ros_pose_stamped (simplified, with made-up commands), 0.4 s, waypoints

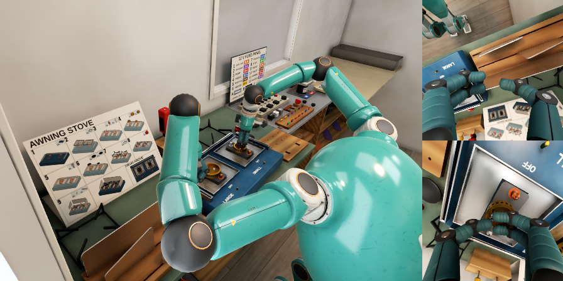R 504 -24 105, 13 0 -99, -67 74 -9, 0, tips 0 -10 130, 12 8 131, -12 7 130. L 331 391 224, 0 0 -100, 25 97 0, 20, tips 0 19 129, 12 -18 131, -12 -18 131. Base. Camera -137 725 752, 62 -56 -55, -64 -76 5
right_pose: {position: {x: 0.5036, y: -0.0244, z: 0.1054}, orientation: {x: -0.363, y: 0.930, z: -0.023, w: 0.061}}
right_gripper: {position: 0.0000}
right_thumb: {thumb_x: 0.0000, thumb_y: -0.0096, thumb_z: 0.1298}
right_index: {index_x: 0.0115, index_y: 0.0078, index_z: 0.1313}
right_middle: {middle_x: -0.0115, middle_y: 0.0070, middle_z: 0.1298}
left_pose: {position: {x: 0.3306, y: 0.3913, z: 0.2244}, orientation: {x: 0.127, y: 0.992, z: -0.001, w: 0.001}}
left_gripper: {position: 0.0204}
left_thumb: {thumb_x: 0.0000, thumb_y: 0.0192, thumb_z: 0.1293}
left_index: {index_x: 0.0115, index_y: -0.0184, index_z: 0.1307}
left_middle: {middle_x: -0.0115, middle_y: -0.0182, middle_z: 0.1308}
base: {forward: 0.0000, left: 0.0000, turn_left: 0.000}

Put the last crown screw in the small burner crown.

right_pose: {position: {x: 0.5010, y: -0.0257, z: 0.0989}, orientation: {x: -0.360, y: 0.930, z: -0.037, w: 0.068}}
right_thumb: {thumb_x: 0.0000, thumb_y: -0.0084, thumb_z: 0.1286}
right_index: {index_x: 0.0115, index_y: 0.0061, index_z: 0.1299}
right_middle: {middle_x: -0.0115, middle_y: 0.0068, middle_z: 0.1297}
left_gripper: {position: 0.0205}
left_thumb: {thumb_x: 0.0000, thumb_y: 0.0190, thumb_z: 0.1294}
left_index: {index_x: 0.0115, index_y: -0.0185, index_z: 0.1306}
left_middle: {middle_x: -0.0115, middle_y: -0.0187, middle_z: 0.1312}
base: {forward: -0.0001, left: -0.0005, turn_left: 0.001}
